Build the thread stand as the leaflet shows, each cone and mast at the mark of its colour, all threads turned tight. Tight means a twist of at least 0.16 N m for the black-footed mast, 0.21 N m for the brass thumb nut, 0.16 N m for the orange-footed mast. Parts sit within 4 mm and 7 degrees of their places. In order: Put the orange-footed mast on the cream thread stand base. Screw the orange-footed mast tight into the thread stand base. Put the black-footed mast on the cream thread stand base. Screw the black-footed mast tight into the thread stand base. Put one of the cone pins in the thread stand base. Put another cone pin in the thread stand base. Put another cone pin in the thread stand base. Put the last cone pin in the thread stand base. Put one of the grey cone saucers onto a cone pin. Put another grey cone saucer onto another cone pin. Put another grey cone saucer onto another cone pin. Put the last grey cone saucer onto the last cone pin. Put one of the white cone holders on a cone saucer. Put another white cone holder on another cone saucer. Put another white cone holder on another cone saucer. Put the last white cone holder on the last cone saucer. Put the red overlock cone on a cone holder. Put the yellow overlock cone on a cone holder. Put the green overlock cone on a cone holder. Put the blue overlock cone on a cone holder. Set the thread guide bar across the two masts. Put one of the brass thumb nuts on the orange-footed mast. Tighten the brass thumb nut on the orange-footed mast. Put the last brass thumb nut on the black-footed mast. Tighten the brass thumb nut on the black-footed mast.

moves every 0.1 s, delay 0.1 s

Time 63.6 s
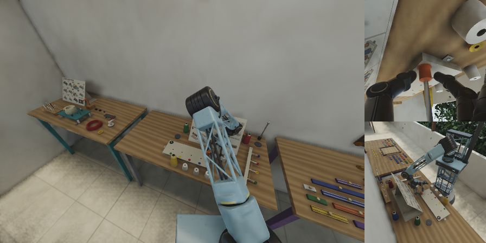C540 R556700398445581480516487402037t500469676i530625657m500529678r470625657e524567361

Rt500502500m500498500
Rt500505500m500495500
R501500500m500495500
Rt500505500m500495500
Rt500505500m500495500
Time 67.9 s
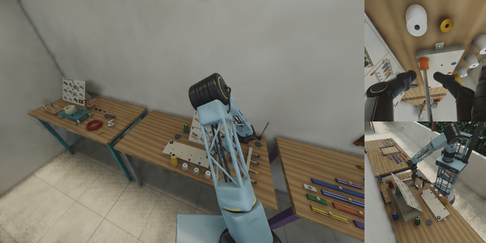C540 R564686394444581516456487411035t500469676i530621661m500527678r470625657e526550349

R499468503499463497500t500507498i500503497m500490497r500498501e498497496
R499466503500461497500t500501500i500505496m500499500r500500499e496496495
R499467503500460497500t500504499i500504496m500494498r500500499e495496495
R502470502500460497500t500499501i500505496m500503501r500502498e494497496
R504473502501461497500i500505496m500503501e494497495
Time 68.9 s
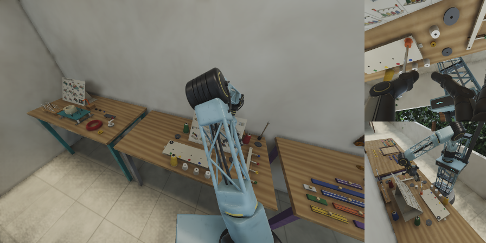C540 R571657394479588457578489439026t500474676i530625657m500523678r470625656e523544342

R527492500503461499500
R529495499503461499500
R531496498503461499500e500485483
R531496498504460500500e502482480
R531496498504460500500e507479476
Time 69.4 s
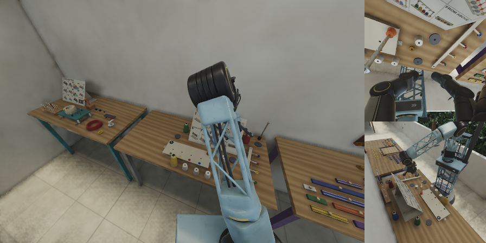C540 R587652394512590458599489505026t500474676i530625656m500523678r470625657e524537335

R532496498503461500500
R532496499503461501500
R531496500503461502500
R531495499503461502500
R531495501503461502500
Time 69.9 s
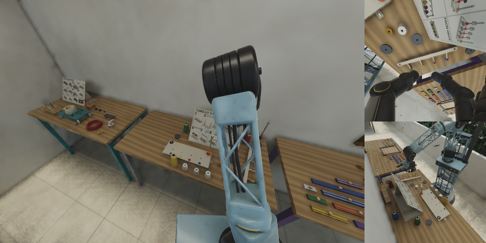C540 R605650394532593480571491570026t500474676i530625656m500523678r470625657e532526322

R531496503502462502500
R528496504501465502500
R525496505501468502500
R523496504501471502500
R521497505501473502500
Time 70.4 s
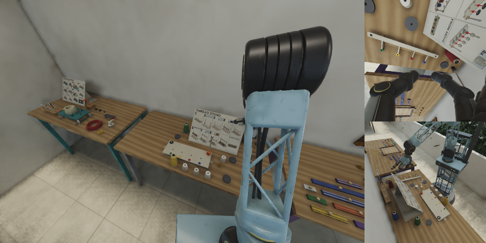C540 R622648396532595506507491599026t500474676i530625656m500523678r470625657e551516309

R519498506501475502500
R518497506500476502500
R519496506500476503500
R519497507500476503500
R519497508500476502500
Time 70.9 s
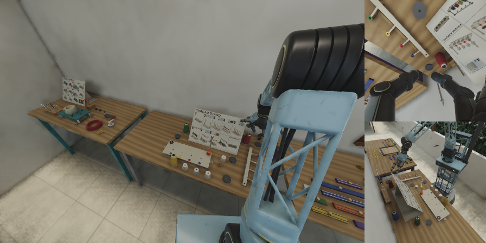C540 R631646399524596517465491593026t500474676i530625656m500523678r470625657e562515306

R519497509499475502500
R520497510499474502500
R521497511499473502500
R521497513499470501500
R522496515498469501500
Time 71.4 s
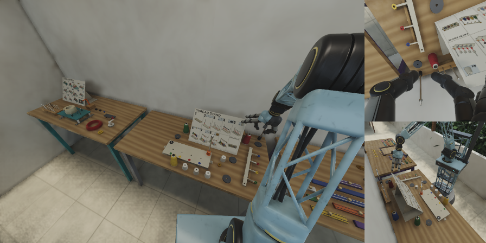C540 R641645404510597523426492567026t500474676i530625656m500523678r470625657e577518307

R523496516498473501500
R523497518499479501500
R529496526500488501500
R536494535
R541493541e524531534
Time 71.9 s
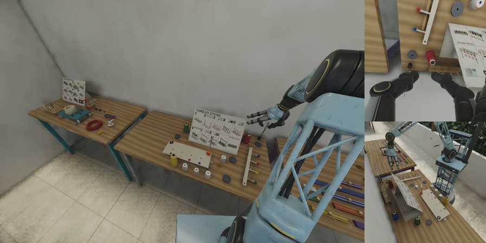C540 R654643415498598522405492530026t500474676i530625656m500523678r470625657e593526314

R542493543
R539495542501500499500
R537499537
R528509529
R518519520
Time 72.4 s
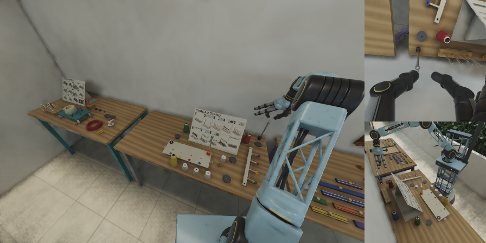C540 R675640436498598522405491529026t500474676i530625656m500523678r470625657e607545332

R509520510
R503515503
R500507500
R499503500
R500501500500500500500
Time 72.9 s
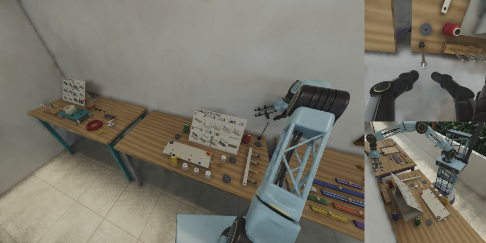C540 R680648441498597522405492529026t500474676i530625656m500523678r470625657e612554337

hold
R500501500
R499509500
R500520500
R500537501
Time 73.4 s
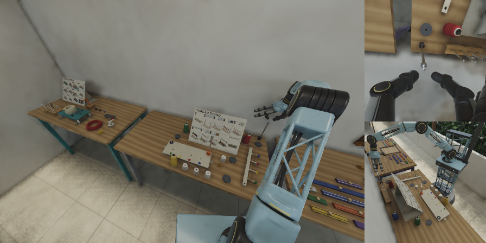C540 R680651442498597522405492529026t500474676i530625656m500523678r470625657e612554337

R500550500t500502500m500498500
R500552500t500503499i500499501m500497499
R500545499t500510497i500495504m500485495r500497502
R500531500t500502500i500500501m500498500r500499500
R499519500t500507498i500498502m500490497r500499501
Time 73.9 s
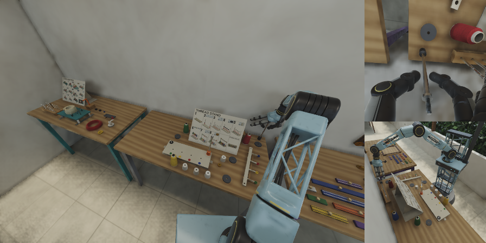C540 R680675441498598522405492529013t500479675i530622659m500515676r470623659e616562341

R500508500t500498501i500503498m500505502r500503498e498503504
hold
hold
Rm500503501
hold
hold
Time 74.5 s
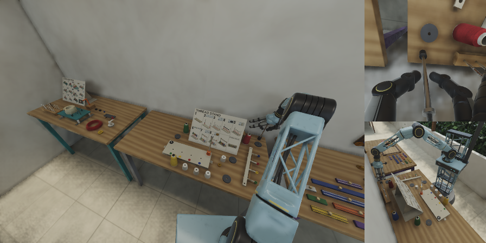C540 R680678441498597522405492529018t500478675i530624658m500519678r470624658e616564343

R499500501t500502500m500498500
Rt500504500m500496500
Rm500496500
Rt500504500m500495500
Rt500504500m500495500
Rt500504500m500495500
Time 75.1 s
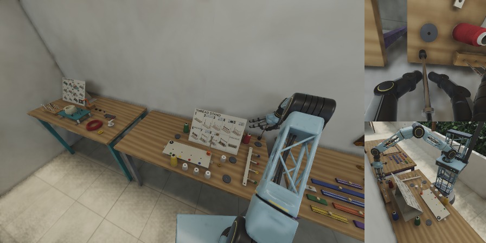C540 R680678442498597522405492529010t500482675i530624658m500516678r470624658e616564343

Rt500499500m500499500
Rt500509496i500499501m500485493r500499501
R500499500t500519491i500495504m500471484r500495504
R500492500t500526487i500491507m500463477r500491507
R500481500i500492507m500464478r500492507
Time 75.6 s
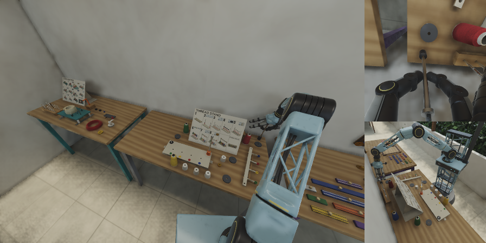C540 R680677442498597522405492529003t500485675i530619662m500511677r470619662e615563342

R500465500i500492506m500463478r500492506
R500451500i500492506r500492506
R499443499i500492505r500492505
R499440499i500492505r500492505
R500439500
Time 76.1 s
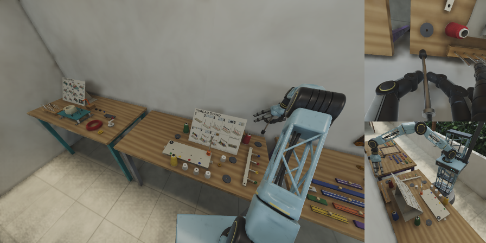C540 R680652442499597523405492529003t500485675i530607671m500511677r470607671e612554338

R500439500i500494503r500494504
R500440500
R500439500i500495502
R498440500i500495502r500500499
R495441499i500495502r500502499
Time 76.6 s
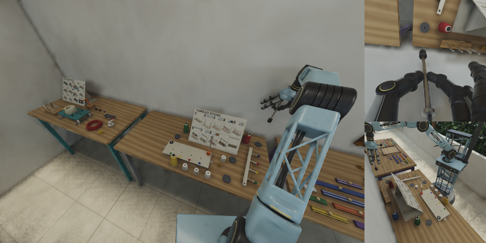C540 R680622442499597522405492529003t500485675i530599674m500511677r470601674e610550334

R487444498i500496502r500500499e491492499
R478450496500499500500r500498501e485486496
R464464494500495500500r500498501
R455478491499490500500r500497501
R448493489499486500500
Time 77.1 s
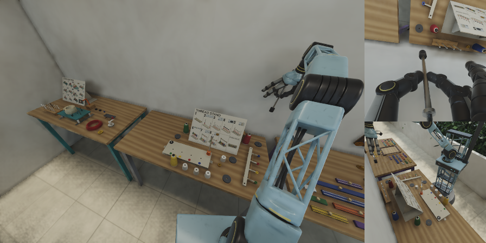C540 R665597439497597522403492522003t500485675i530595676m500511677r470600674e601539329

R444505490500483501500
R443513489500482501500r500496501
R444517489500483500500
R444518489499484500500
R443518490499484501500
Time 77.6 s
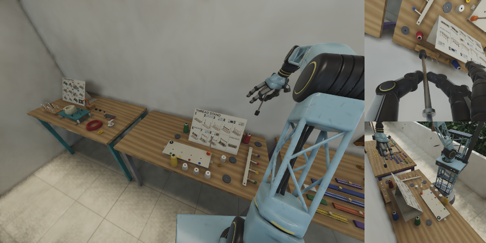C540 R635604433491597520401493491003t500485675i530595676m500511677r470594676e588526317

R445519490499484501500
R445519490500484501500
R443518492500484500500
R444518492500484500500
R444519493499484501500
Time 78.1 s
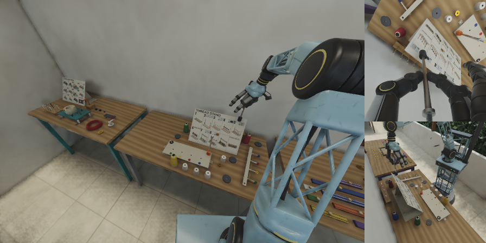C540 R607613429486598517407493464003t500485675i530595676m500511677r470594676e580520311

R444518494499484501500e485496498
R444519495500484500500
R442519496500484500500
R443518497500484501500
R444518498500484501500
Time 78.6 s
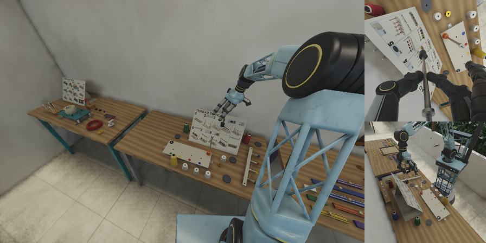C540 R576624426481598512422492438003t500485675i530595676m500511677r470594676e573518309

R444519498500484500500
R443519499500484500500
R443519501500485501500
R443519502499485501500
R443519502500484500500
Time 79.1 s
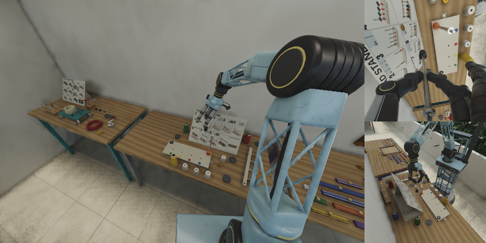C540 R545634425478597505443492418003t500485675i530595676m500511677r470594676e568520314

R444519502500484500500
R443518503500484501500e484511522
R443519504500484501500e483513523
R443519504501484500500
R444519503501485500500
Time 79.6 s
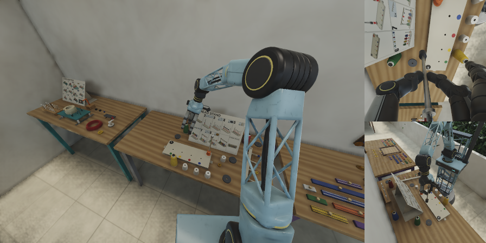C540 R514645427478598498471491405003t500485675i530595676m500511677r470594676e560526326

R446517503500485501500
R448517503500486501500
R454517503501487500500
R460517503501488500500
R470519502500489501500
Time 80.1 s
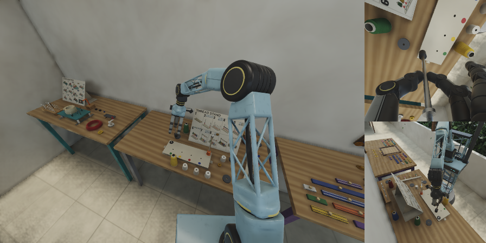C540 R487655428480598492497492400003t500485675i530595676m500511677r470594676e551536339

R480522502500490501500
R489521501501493501500
R495518500501495500500
R498512500500496500500e496505504
R500507500
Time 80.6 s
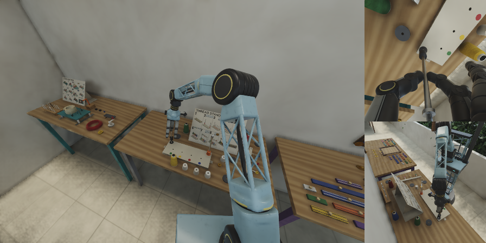C540 R479666429481598489512492401003t500485675i530595676m500511677r470594676e546545348

R500503500
R501500500501500500500
hold
hold
hold
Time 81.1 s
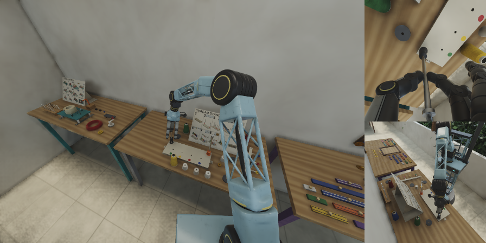C540 R479667429481598490513492401003t500485675i530595676m500511677r470594676e545545348

hold
R500499499
hold
R501499499
hold
hold
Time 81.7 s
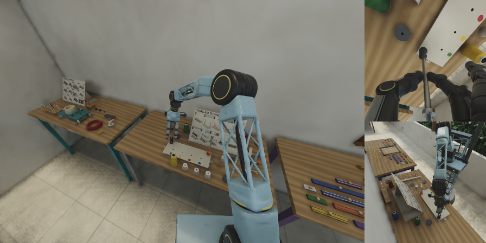C540 R479667428481598490513492401003t500485675i530595676m500511677r470594676e545545348

hold
hold
R500499500
hold
Rt500525487m500464479
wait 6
R499502498
R499505497
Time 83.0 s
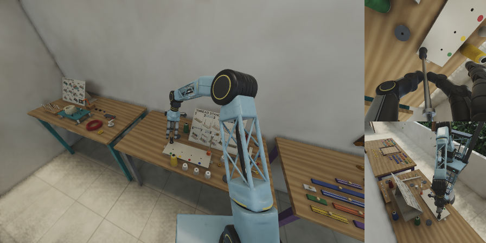C540 R479667428481598490513492401003t500485675i530595676m500512677r470594676e545545348

R499507498
R500507500
R500507500
R500507500
hold
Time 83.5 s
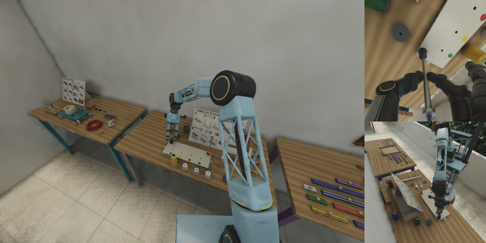C540 R478671428481598489513492401003t500485675i530595676m500512677r470594676e545546349

hold
hold
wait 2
R500500500502496497500
R499500500504492493500
R499500499506488490500
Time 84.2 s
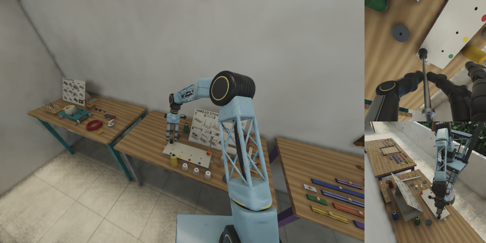C540 R478672428484598491517493402003t500485675i530595676m500512677r470594676e542546349

R499500499508487489500
R499500499507489491500
R500500500505495494500
R501500501502508497500
R501500500501522498500
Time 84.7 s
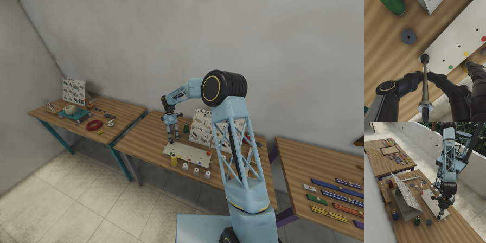C540 R478672428498600499532499405003t500485675i530595676m500512677r470594676e536544346

R501500501500535499500
R501500500500544499500
R501500500500547500500e479496490
R501500500501548500500
R501500500500548499500
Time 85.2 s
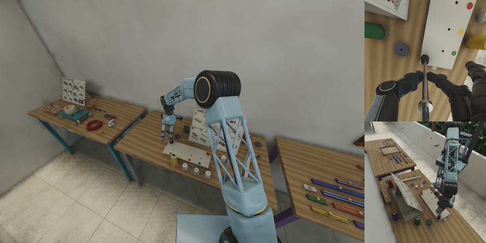C540 R478672428499600499469499405003t500485675i530595676m500512677r470594676e528543342

R501500500500548499500
R501500500500548499500
R501500499500548500500
R501500500499547500500
R501500499499547499500
